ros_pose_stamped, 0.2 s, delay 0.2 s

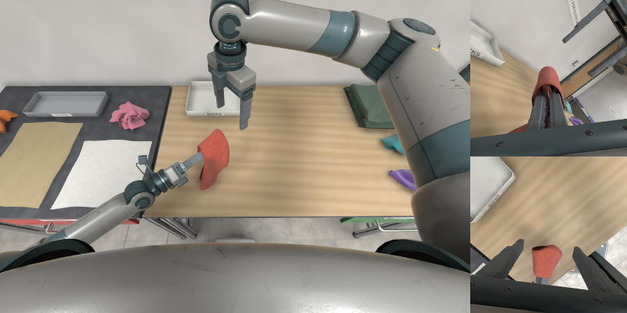R 520 12 1074, -1 0 -100, -78 -63 1, 101. L 465 80 966, 63 -77 -1, -40 -33 85, 5. Base. Head 0 60. Camera 122 2 1509, 50 0 -87, 0 -100 0
right_pose: {position: {x: 0.5199, y: 0.0119, z: 1.0742}, orientation: {x: 0.902, y: -0.432, z: -0.003, w: 0.002}}
right_gripper: {position: 0.1006}
left_pose: {position: {x: 0.4646, y: 0.0799, z: 0.9665}, orientation: {x: 0.707, y: 0.048, z: 0.409, w: 0.575}}
left_gripper: {position: 0.0047}
base: {forward: 0.0000, left: 0.0000, turn_left: 0.000}
head: {pan: 0.001, tilt: 1.045}

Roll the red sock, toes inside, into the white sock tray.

right_pose: {position: {x: 0.5198, y: 0.0119, z: 1.0742}, orientation: {x: 0.902, y: -0.432, z: -0.003, w: 0.002}}
left_pose: {position: {x: 0.4647, y: 0.0799, z: 0.9667}, orientation: {x: 0.649, y: 0.286, z: 0.187, w: 0.680}}
left_gripper: {position: 0.0000}
base: {forward: 0.0001, left: -0.0001, turn_left: 0.000}
